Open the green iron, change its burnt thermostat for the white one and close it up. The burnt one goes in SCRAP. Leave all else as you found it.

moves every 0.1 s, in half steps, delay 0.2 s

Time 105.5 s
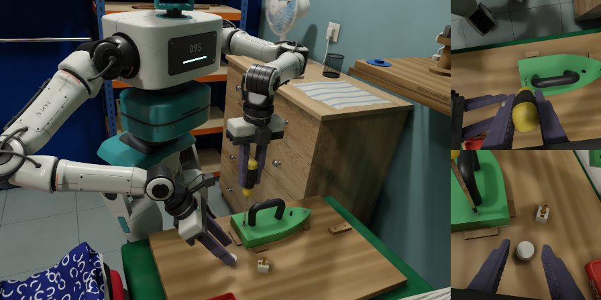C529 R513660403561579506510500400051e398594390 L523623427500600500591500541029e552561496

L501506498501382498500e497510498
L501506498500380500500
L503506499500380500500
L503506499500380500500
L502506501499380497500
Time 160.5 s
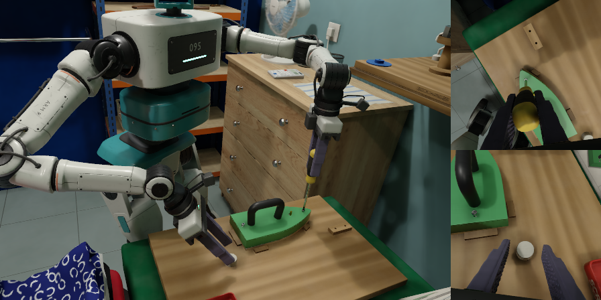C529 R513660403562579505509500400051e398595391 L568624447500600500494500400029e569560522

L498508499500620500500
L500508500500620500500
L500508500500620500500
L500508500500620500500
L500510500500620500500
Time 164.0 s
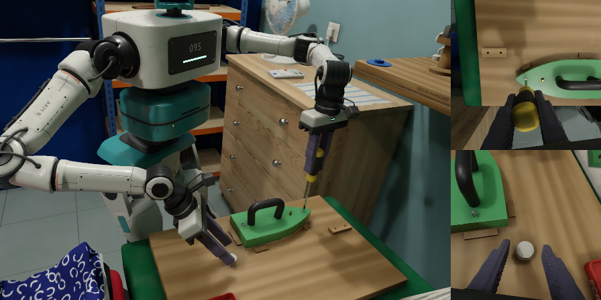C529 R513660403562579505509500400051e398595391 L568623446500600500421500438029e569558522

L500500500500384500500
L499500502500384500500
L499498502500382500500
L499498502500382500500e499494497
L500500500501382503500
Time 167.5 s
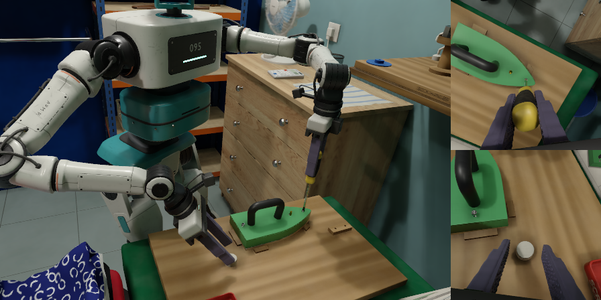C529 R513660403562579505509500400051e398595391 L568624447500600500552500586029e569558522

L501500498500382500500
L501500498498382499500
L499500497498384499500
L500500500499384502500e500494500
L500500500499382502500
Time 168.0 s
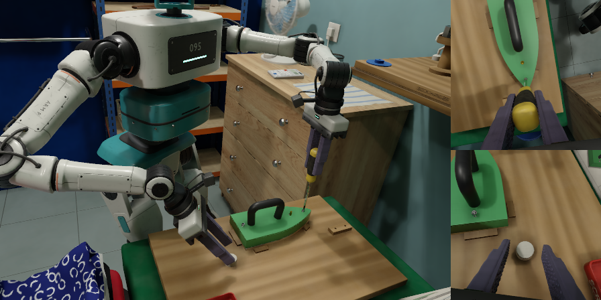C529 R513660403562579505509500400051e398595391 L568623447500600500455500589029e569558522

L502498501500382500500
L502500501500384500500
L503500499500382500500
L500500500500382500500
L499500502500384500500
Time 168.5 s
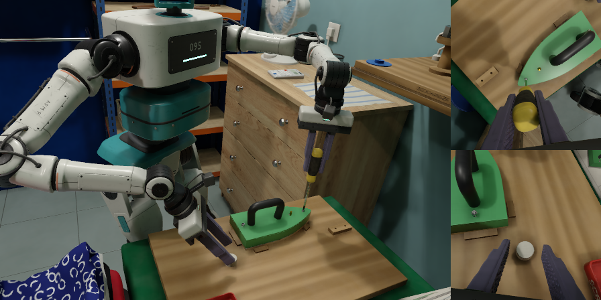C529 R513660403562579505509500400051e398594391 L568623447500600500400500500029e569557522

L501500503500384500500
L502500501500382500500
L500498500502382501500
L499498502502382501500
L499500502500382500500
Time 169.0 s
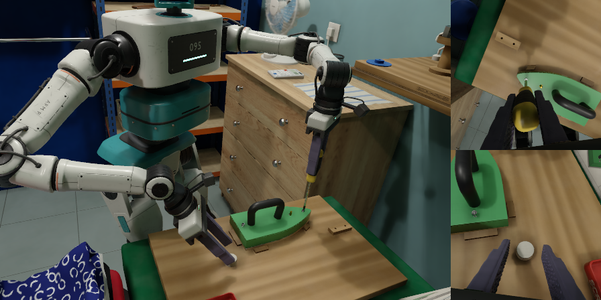C529 R513660403562579505509500400051e398594391 L569623447500600499455500411029e569557522

Re501500498 L499500502500382500500e501492503
L500500500500384500500
L500498500500384500500
L500498500500390500500
L500500500500432500500
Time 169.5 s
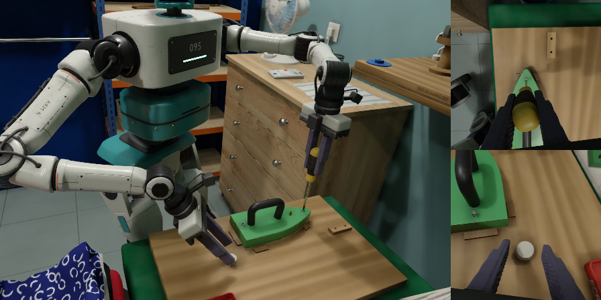C529 R513660403562579505509500400051e398594391 L568623447500600500560500420029e569557522

L498500499500476500500
hold
hold
L502508501
L502516501502508501500
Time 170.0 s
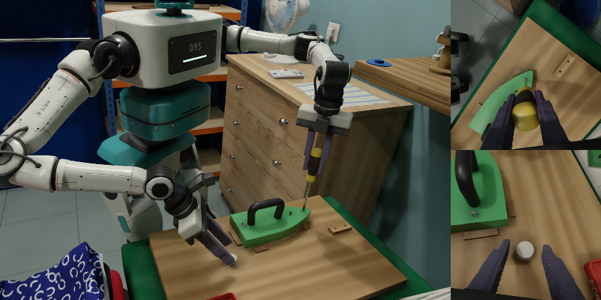C529 R513660403562579505509500400051e398594391 L568623447500600500592500462029e569556522

L502512501502548501500
L500508500500592500500
L500508500500614500500
L500508500500618500500
L500508500500618500500
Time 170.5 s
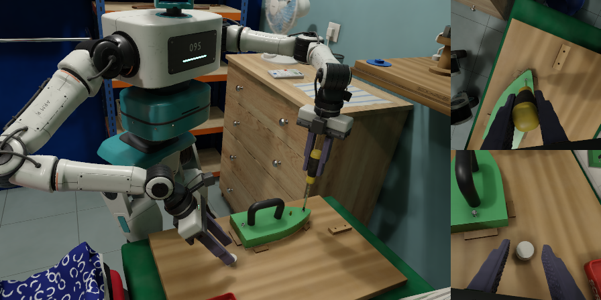C529 R513660403562579505509500400051e398594391 L568624447500600500573500432029e569557522

L502508501500618500500
L500508500500618500500
L500508500500618500500
L500508500500620500500
L500508500500620500500
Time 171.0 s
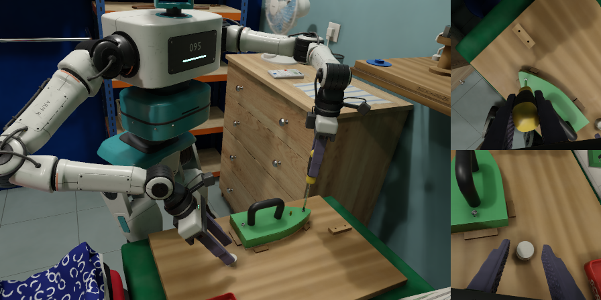C529 R513660403562579505509500400051e398594391 L568624447500600500472500404029e569558522

L500508500500618500500
L500508500500618500500
L500508500500618500500
L500508500500618500500
L500508500500618500500
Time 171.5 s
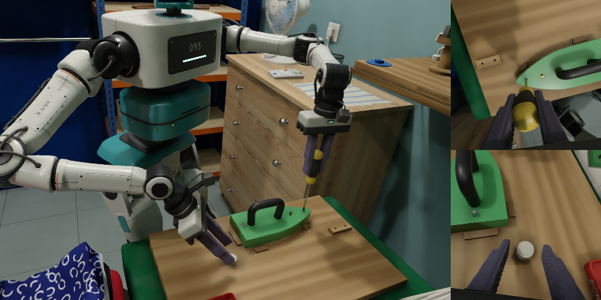C529 R513660403562579505509500400051e398594391 L568624447500600500401500483029e569558522

L500508500500620500500
L500508500500620500500
L500508500500618500500
L499508502500618500500
L499508502500618500500
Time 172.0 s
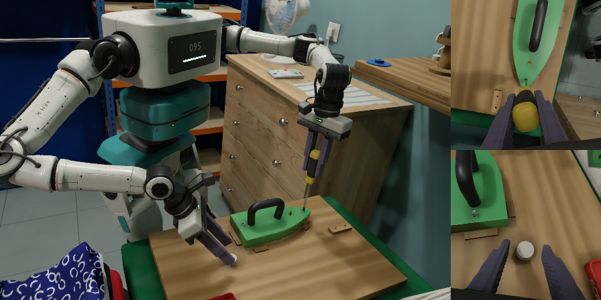C529 R513660403562579505509500400051e398594391 L568624447500600500441500581029e569558522

L499508502500618500500
L500506500500610500500
L500498500500570500500
L500490500500518500500
L500488500500456500500
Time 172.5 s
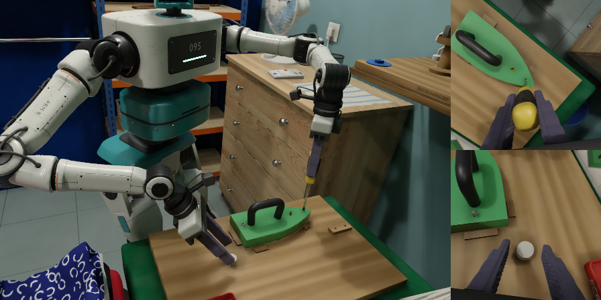C529 R513660403562579505509500400051e398594391 L568624447500600500544500590029e569558522

L500492500500408500500
L500498500500386500500
L501500498500384500500
L501500498500384500500
L500500500500382500500
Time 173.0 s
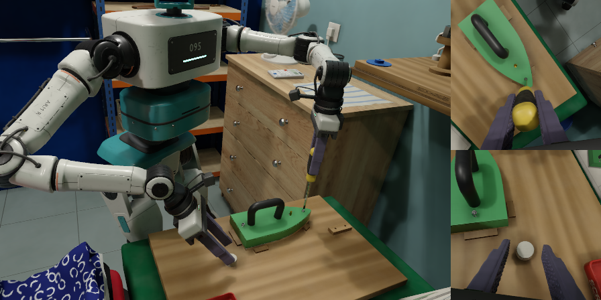C529 R513660403562579505509500400051e398594391 L568623447500600500498500600029e569557522

Re501500498 L500500500500382500500e501492503
L500500500500384500500
L501498498500384500500
L501498498500382500500
L502500501500382500500
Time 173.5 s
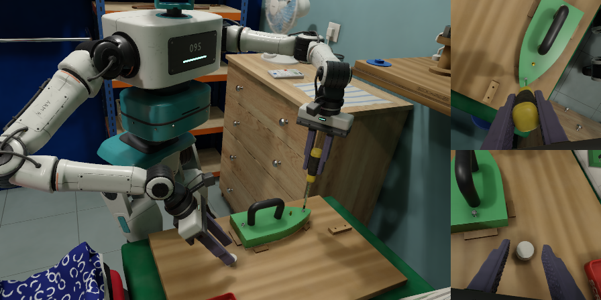C529 R513660403562579505509500400051e398594391 L568623447500600500410500543029e569556522

L502500501498382499500
L502500501500382500500
L502500501500382500500
L499500502500384500500
L499500502501384498500
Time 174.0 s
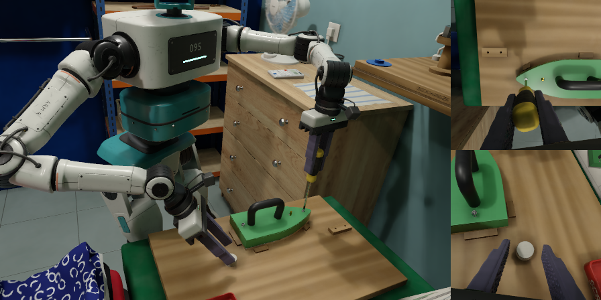C529 R513660403562579505509500400051e398594391 L569623447500600500422499438029e569556522

L499498502502382501500
L500498500502382501500
L500500500500382500500
L499500502500382500500
L499500502500384500500
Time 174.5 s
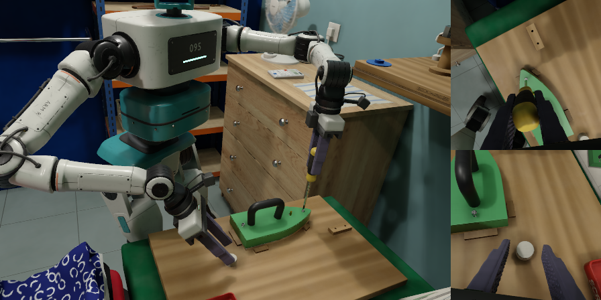C529 R513660403562579505509500400051e398594391 L569623447499600500521500402029e569556522

L499500502502392501500
L500510500502432501500
L500518500500484500500
L500514500500546500500
L500510500500594500500
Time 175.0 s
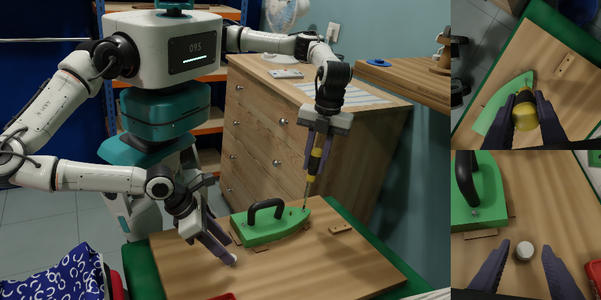C529 R513660403562579505509500400051e398594391 L568623447499600500592501460029e569557522

L500508500500614500500
L500508500500620500500
L500508500500620500500
L500508500500620500500
L500508500500620500500
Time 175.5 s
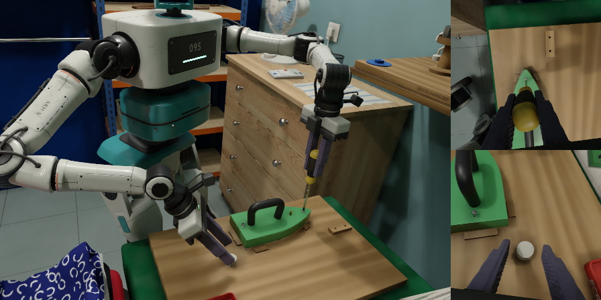C529 R513660403562579505509500400051e398594391 L568624447500600500537500407029e569557522

L500508500500620500500
L500508500500620500500
L500508500500620500500
L500508500500620500500
L500508500500620500500
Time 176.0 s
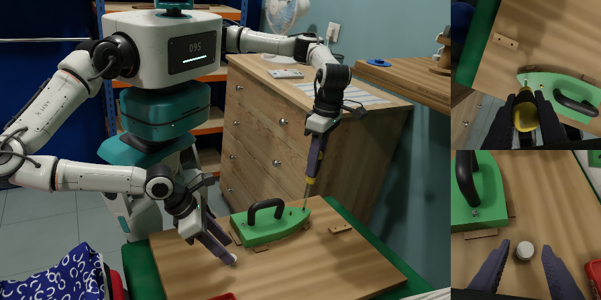C529 R513660403562579505509500400051e398594391 L568624447500600500433500426029e569558522

L500508500500620500500
L500508500500622500500
L500508500500622500500
L500508500500620500500
L500508500500620500500
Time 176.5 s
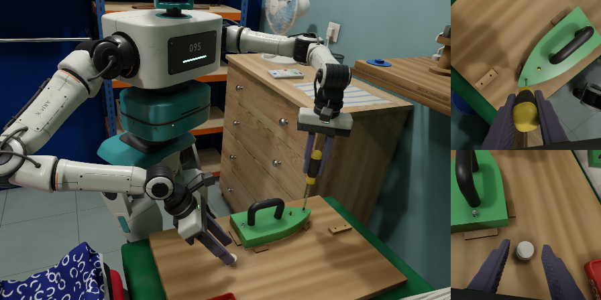C529 R513660403562579505509500400051e398594391 L568624447500600500404500528029e569558522

L499510502500620500500
L499510502500620500500
L499510502500612500500
L500510500500572500500
L500510500500530500500
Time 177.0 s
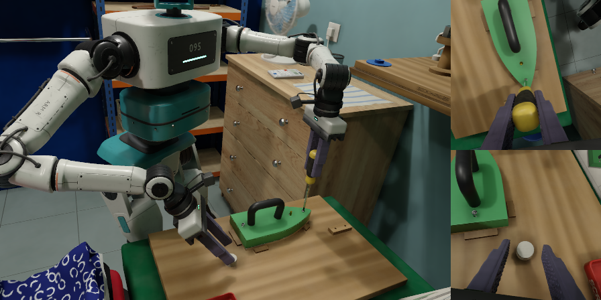C529 R513660403562579505509500400051e398594391 L568624447500600500483500598029e569558522

hold
hold
L500510500500486500500
L500508500500472500500e502498501
L500498500500478500500e499492497
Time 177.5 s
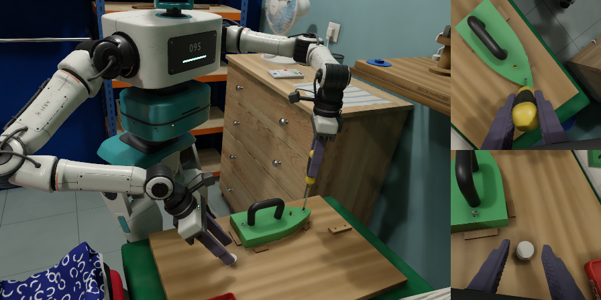C529 R513660403562579505509500400051e398594391 L568624447500600500513500599029e569558522

L500484500500490500500
L500458500500486500500
L500434500500470500500
L500426500500440500500
L498426496500412500500
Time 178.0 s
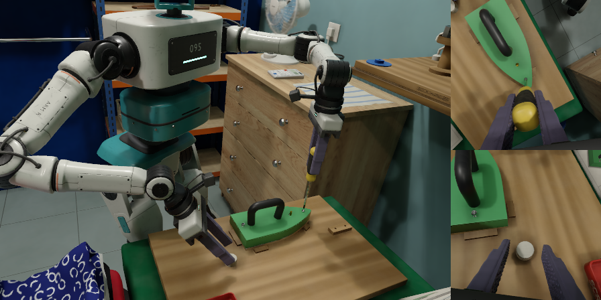C529 R513660403562579505509500400051e398594391 L568620447500600500495500600029e569555522

L485440493500398500500
L471456486500394500500
L452476479500394500500
L439490473500394500500
L431498470500394500500
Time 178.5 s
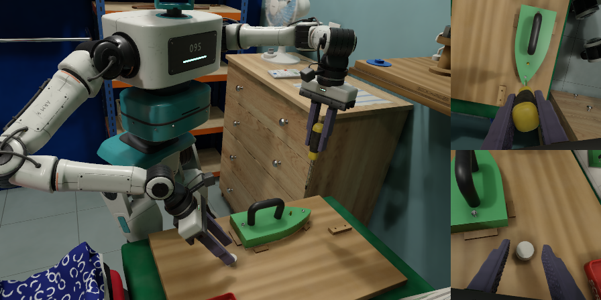C529 R513660403562579505509500400051e398594391 L565603445500600500425500566029e567546520

L429500469500392500500
L429500469500392500500e475484465
L431500470499394502500e474480467
L431500470499394502500e472484466
L430500472500392500500
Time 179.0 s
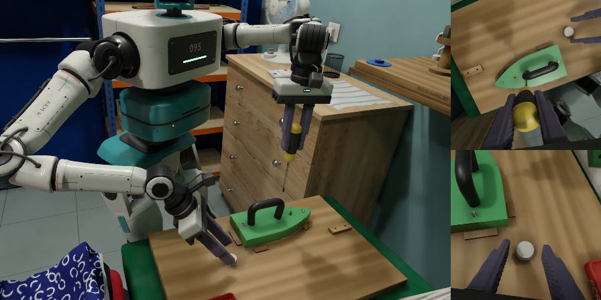C529 R513660403562579505509500400051e398594391 L547602437500600500404500472029e561543510

L430500472500392500500
L433504474500394500500
L447520478500394500500
L465538485500392500500
L483552494499392502500
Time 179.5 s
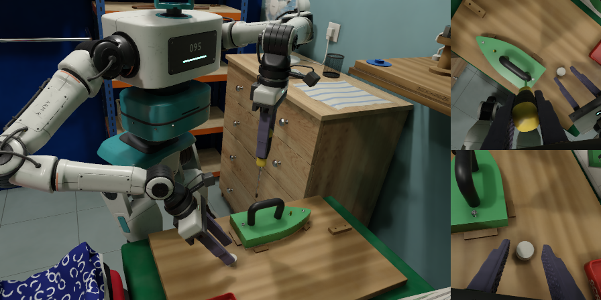C529 R513660403562579505509500400051e398594391 L528602429500600500472500404029e552539500

L494556498499400502500
L500544500500424500500
L499526502500452500500
L499510502500476500500
hold
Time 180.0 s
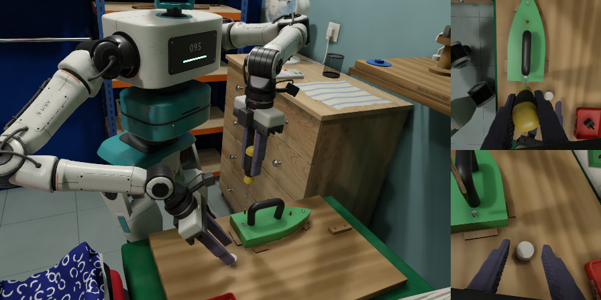C529 R513660403562579505509500400051e398594391 L523615427500600500559500419029e550542497

hold
L500500500500500500500
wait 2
L500504500
L500516500
L500526500
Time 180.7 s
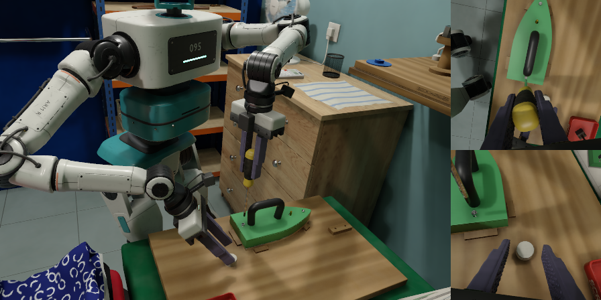C529 R513660403562579505509500400051e398594391 L523616428500600500568500426029e551542497

L500524500
L500518500
L500518500
L500518500501508498500
L500512500501548498500
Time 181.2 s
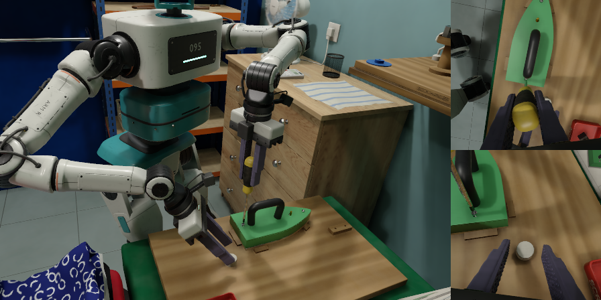C529 R513660403562579505509500400051e398594391 L523622427500600500568500426029e551545497

L500508500500592500500
L503508499500614500500
L503508499500618500500
L501508498500618500500
L501508498500618500500
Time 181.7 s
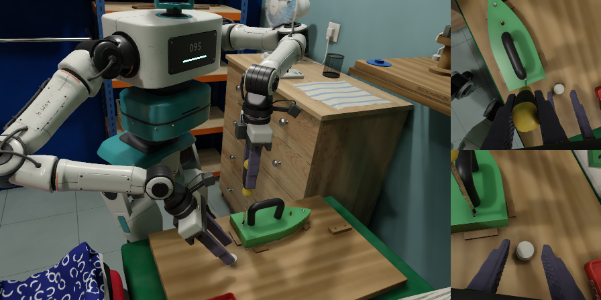C529 R513660403562579505509500400051e398594391 L523623427500600500506500400029e551547496

L501508498500620500500
L500508500500620500500
L500508500500618500500
L500508500500618500500
L501508498500620500500
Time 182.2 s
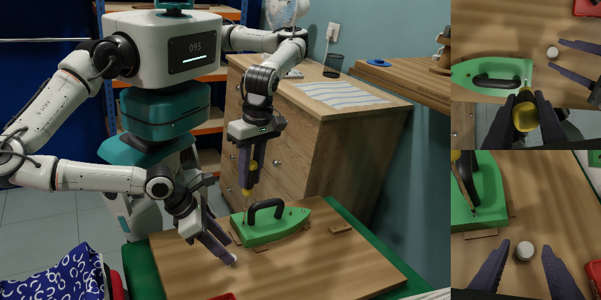C529 R513660403562579505509500400051e398594391 L523623427500600500413500451029e551550496

L501508498500620500500
L500508500500618500500
L500508500500618500500
L500508500499618502500
L500508500499618502500
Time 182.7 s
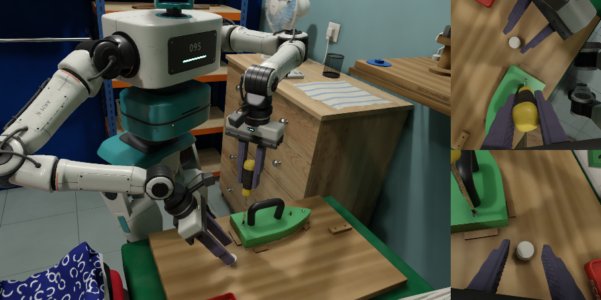C529 R513660403562579505509500400051e398594391 L522623427500600500417500556029e551552496

L500508500500620500500
L500508500500620500500
L500508500500618500500
L502508501499618502500
L502508501499618502500
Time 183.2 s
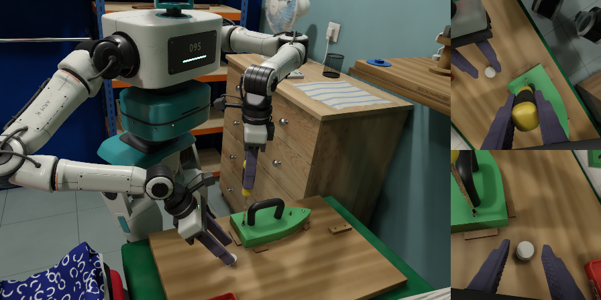C529 R513660403562579505509500400051e398594391 L522624427500600500513500599029e551553496

L500508500500610500500
L500508500500570500500
L500508500500526500500
hold
hold
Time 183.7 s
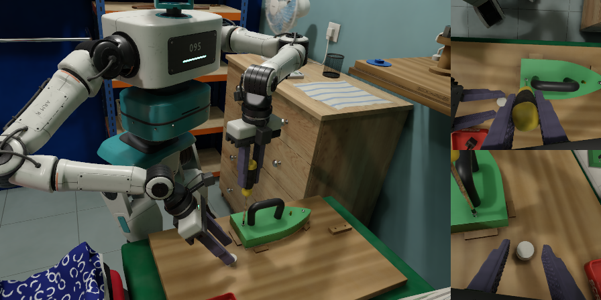C529 R513660403562579505509500400051e398594391 L522624427500600500584500555029e552554496

L500498500
L500490500500492500500
L500488500500452500500
L500492500500408500500
L501498498500388500500
L501500498500384500500
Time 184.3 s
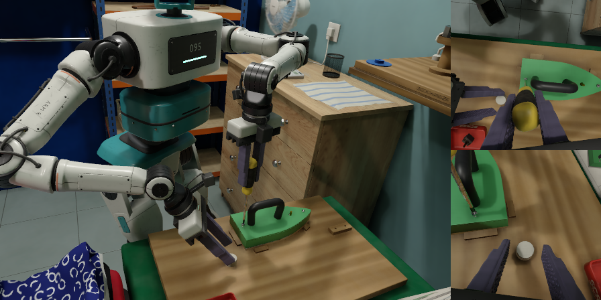C529 R513660403562579505509500400051e398594391 L522622427500600500575500567029e552553496

L501500498500382500500
L501500498498382499500
L500500500498382499500
L500498500500384500500
L501498498499384502500
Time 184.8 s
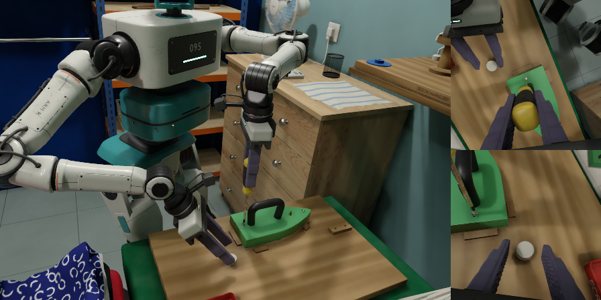C529 R513660403562579505509500400051e398594391 L523622427500600500475500597029e551552496

L501500498500382500500
L502500501500382500500
L500500500500382500500
L500500500500384500500
L502500501501384498500e497484501
